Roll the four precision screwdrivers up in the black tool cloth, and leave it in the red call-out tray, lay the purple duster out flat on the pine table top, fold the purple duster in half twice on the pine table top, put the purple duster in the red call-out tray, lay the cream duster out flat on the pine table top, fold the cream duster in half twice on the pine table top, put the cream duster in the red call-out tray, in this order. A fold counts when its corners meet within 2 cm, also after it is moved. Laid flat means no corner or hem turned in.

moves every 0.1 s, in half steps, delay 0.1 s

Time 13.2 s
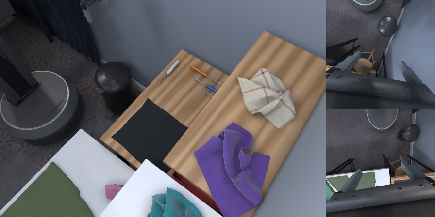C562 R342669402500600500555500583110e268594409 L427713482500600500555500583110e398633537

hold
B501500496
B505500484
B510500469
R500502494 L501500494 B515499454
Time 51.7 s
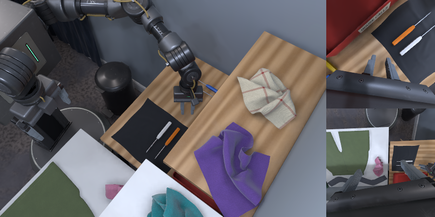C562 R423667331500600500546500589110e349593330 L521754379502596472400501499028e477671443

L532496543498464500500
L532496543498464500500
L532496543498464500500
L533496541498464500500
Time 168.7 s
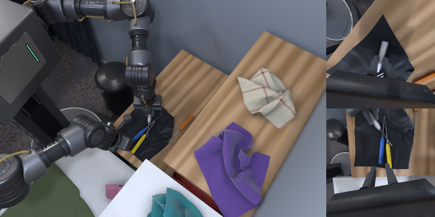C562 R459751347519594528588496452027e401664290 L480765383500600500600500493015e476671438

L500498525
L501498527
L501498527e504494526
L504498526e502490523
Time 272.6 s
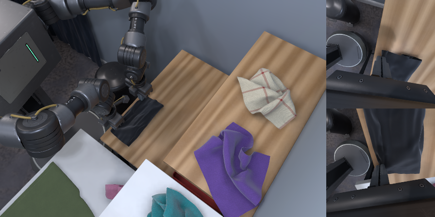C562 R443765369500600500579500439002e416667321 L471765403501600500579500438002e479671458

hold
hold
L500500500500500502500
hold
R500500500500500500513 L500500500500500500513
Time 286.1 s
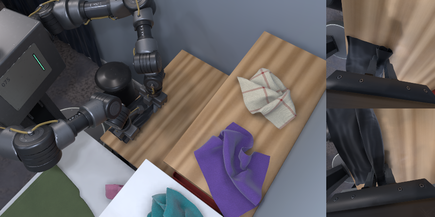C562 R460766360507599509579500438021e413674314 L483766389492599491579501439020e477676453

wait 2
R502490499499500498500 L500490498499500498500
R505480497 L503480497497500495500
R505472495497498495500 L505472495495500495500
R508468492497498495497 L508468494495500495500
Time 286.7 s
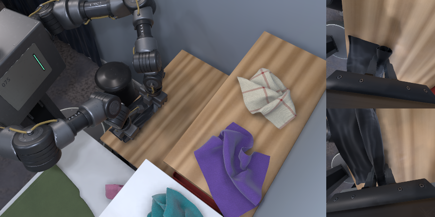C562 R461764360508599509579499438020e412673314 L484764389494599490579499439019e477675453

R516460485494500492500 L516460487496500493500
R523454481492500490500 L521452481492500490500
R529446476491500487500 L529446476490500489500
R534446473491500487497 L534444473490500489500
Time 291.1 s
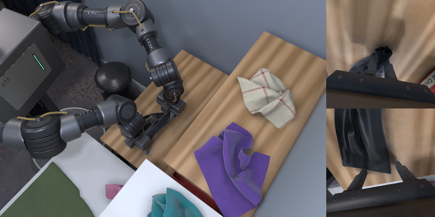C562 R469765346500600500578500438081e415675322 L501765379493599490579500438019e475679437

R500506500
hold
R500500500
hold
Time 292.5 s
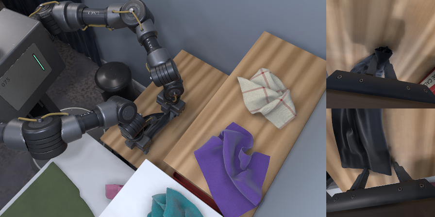C562 R470766346500600500578500438069e416675322 L501765379493599490579500438019e475679437

R500500498500500500494
hold
hold
hold
R502500500500500500494
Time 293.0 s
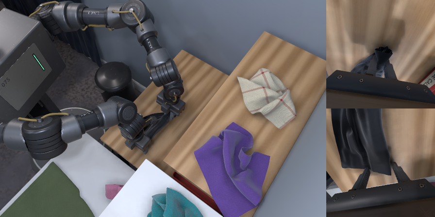C562 R470766346500600500578500438063e416675322 L501765379493599490579500438019e475679437

hold
R500500500500500500497
hold
R500500498500500500494
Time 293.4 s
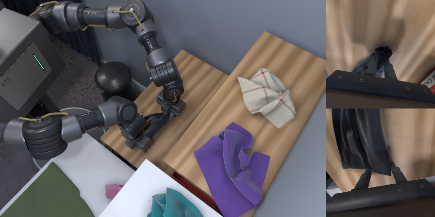C562 R470766346500600500578500438054e416675322 L501765379493599490579500438019e475679437

hold
R502500500500500500497
hold
hold
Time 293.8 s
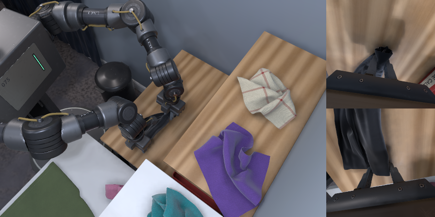C562 R470766346500600500578500438045e416675322 L501765379492599490579500438019e475679437

hold
R500502500500500500494
hold
R500500498
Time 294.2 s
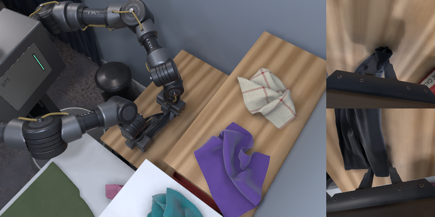C562 R470766346500600500578500438039e416675322 L501765379492599490578500438019e475679437

hold
R500500498500500500494
hold
hold
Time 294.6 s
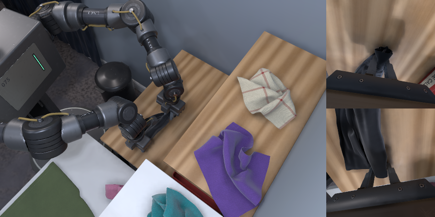C562 R470766346500600500578500438033e416675322 L501765379493599490579500438019e475679437

hold
hold
hold
R502500500
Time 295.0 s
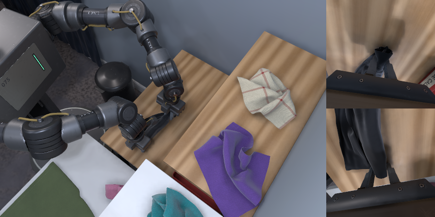C562 R470766346500600500578500438033e416675322 L501765379493599490579500438019e475679437

hold
hold
hold
hold
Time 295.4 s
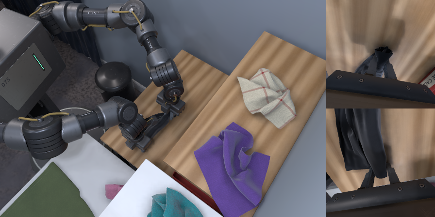C562 R470766346500600500578500438033e416675323 L501765379493599490579500438019e475679437

hold
hold
hold
hold
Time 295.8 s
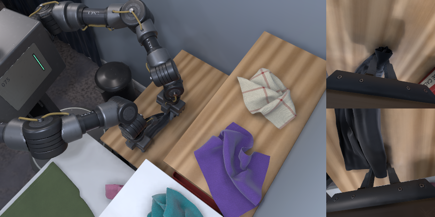C562 R470766346500600500578500438033e416675323 L501765379493599490579500438019e475679437

hold
hold
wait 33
R500500500500500500494
hold
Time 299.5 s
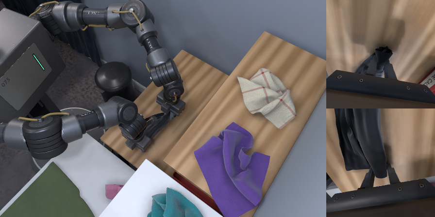C562 R470766346500600500578500438033e416675323 L501765379493599490579500438019e475679437

R500500500500500500494
R500500498500500500497
R500500498500500500490
hold
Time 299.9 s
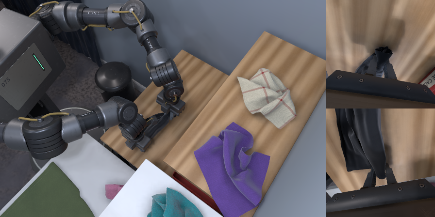C562 R470766345500600500578500438019e416675322 L501765379493599490579500438019e475679437

hold
hold
R500500500500500500494
hold
R502500500
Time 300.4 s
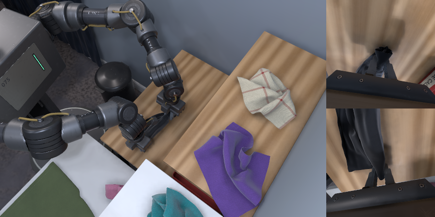C562 R470766345500600500578500438018e416675322 L501765379493599490579500438019e475679437

hold
hold
hold
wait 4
R500494498 L500496500499500498504
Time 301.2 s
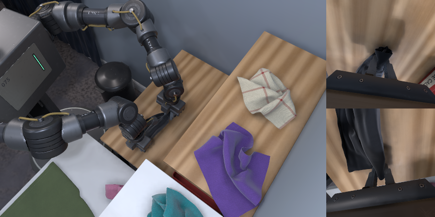C562 R470766345500600500578500438018e416676323 L501765379493599490579500438019e475679437

R503488497498498500500 L502492500
R503484497499498498500 L502488500499500498500
R502484499499500498500 L502484500499500498500
R505482497499500498500 L502482499497500497500
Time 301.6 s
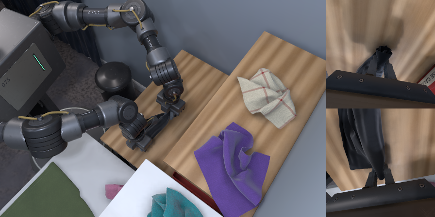C562 R471764345501600499579499439018e415674323 L501763380494599490579498438018e475677439

R507480496497500497500 L503480497497500497500
R510474492496500493500 L508474494495500495500
R513468489492500490500 L511468490492500490500
R516462485491500487500 L513462489489500487500
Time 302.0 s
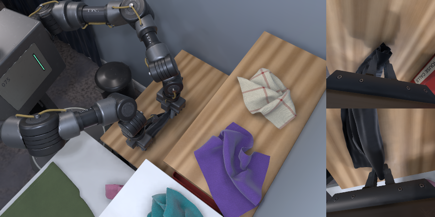C562 R473759344505600496579494439018e414670323 L503759379497599487579494439018e475675441

R518460486489500487500 L513460489489500487500
R520460485489500487500 L516460487489500487500e496472517
R520462485489500487500 L518462486491500487500e495474513
R521466481489502485500 L518466484489502487500
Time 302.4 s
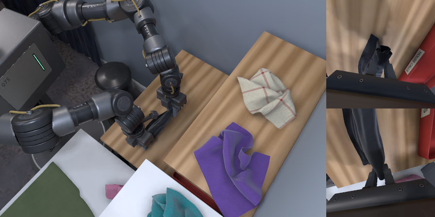C562 R477751341513598489578483440018e413665324 L506751376507598479578482440018e474670445

R524468479489502485500 L521468483489502485500
R526472480487500484500 L523472483487502484500
R526474480488500483500 L523476483487500484500
R526476480488500483500 L523476483487500484500
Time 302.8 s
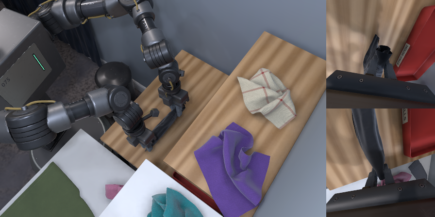C562 R482745337524595481575470442018e411661324 L510745372516594471575469442018e474669448

R524476479489502485500 L521476483489502485500
R516484487492502490500 L514484487494502490500
R507492496 L505494495497502495500
R502500500500500500504
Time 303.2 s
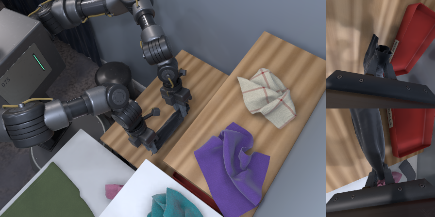C562 R485741334532591475572459444018e411660325 L514741370524591466572460444018e474668450

hold
R500500500500500500500
hold
hold
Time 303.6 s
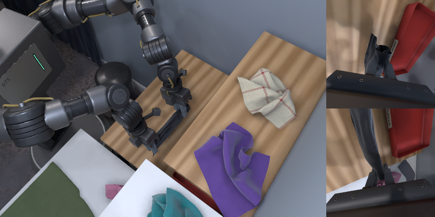C562 R486741334532591475572460444018e411660325 L514741370524591465572459444018e475668450

hold
hold
hold
hold
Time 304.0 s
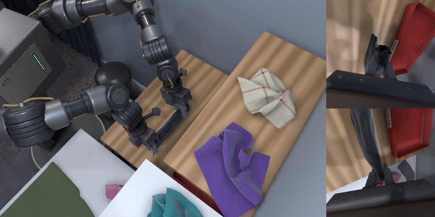C562 R486741334532591475572459444018e411660325 L514741370524591465572459444018e475668450

hold
hold
hold
hold
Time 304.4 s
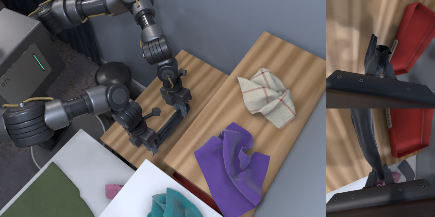C562 R486741334532591475572459444018e411660325 L514741370524591465572459444018e475668450

hold
R498506501500500498500 L498506501500500498500
R495512503499500496500 L495512503499500496500
R493516504497500495500 L493516504
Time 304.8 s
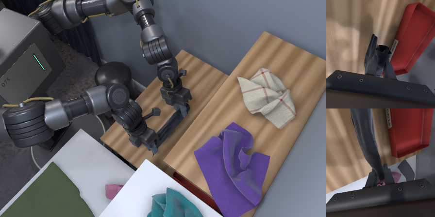C562 R485742334532591475572459444018e411660324 L514742370525590465572459444018e475669451

R492516506497500495500 L490516506497502495500
R487518511497500495500 L483520510497502495500
R480518515497500495500 L478522515495500495500
R474520520495500495500 L474522520495500495500
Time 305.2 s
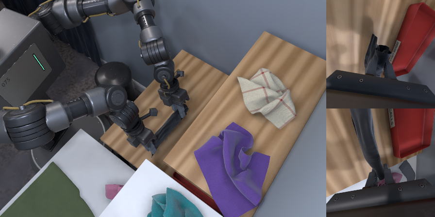C562 R484746335535590473571456445018e411661324 L512745371527589464570456444018e476671454

R469522523495500495500 L471520524495502495500
R467526525496500493500 L469524525496502493500
R466528527496502493500 L466528527496500493500
R466530527494502492500 L465530526494500492500e501514535
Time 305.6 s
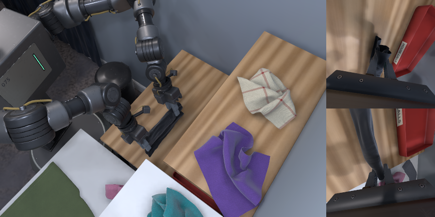C562 R477751340540587470568450447018e412662324 L506751376532586460568450446018e477675463

R466530527494500492500 L466530527494500492500
R467528525496500493500 L468528527496500493500
R469524523495500495500 L469526523495500495500
R472524520495500495500 L472526520495500495500
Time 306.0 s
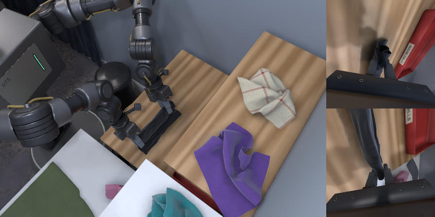C562 R471756345544584467566445448018e413664327 L500756381536583457566445448018e477677469

R477522519495500495500 L475524518497500495500
R482518516 L482516516
R484512513 L484512513
R487508509 L487510509
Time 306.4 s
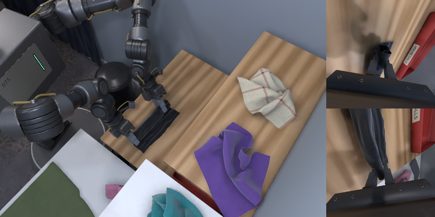C562 R466761349546581464564441450018e415666332 L494761385538581455564442450018e477681473

R490506508 L490508508
R493504504
L498502501
hold
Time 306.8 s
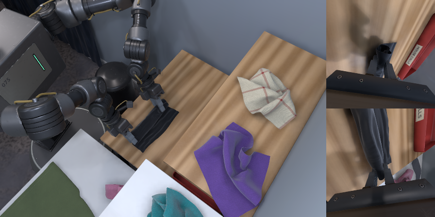C562 R464762350546581464564442450018e415667333 L493762386538581455564442450018e477682474

hold
hold
R502496499500500500510 L502496499498500500510
R505494497500500500515 L505494497499500498515
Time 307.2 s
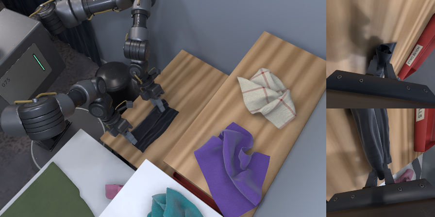C562 R464762350546581464564442450018e415667333 L493762386538581455564442450018e477682474

R505494495 L505494495
R505494495500500498520 L503492495500500500507
R505494495 L505492495
R505492495498500500507 L505492495498500500508
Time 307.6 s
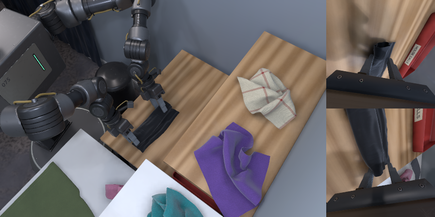C562 R466761349547581464564441450041e414666332 L494761385539580455564441450040e477682474

R505494497 L503494497
R502494499 L502494499
R495496503502502500500 L495496503502500500500
R488498507503502503500 L488498507501500502500
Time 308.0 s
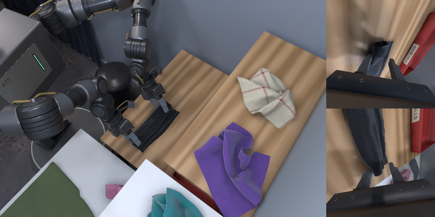C562 R466760349547581464564441451048e414665332 L495760385539580454564441451048e477681474

R483500512503500505500e499492506 L483500512503500505500
R482500514503500505500e498490508 L482500514503500505500
R482500516505500505500 L482500516505500505500
R482500516507500506500 L482500516507500506500
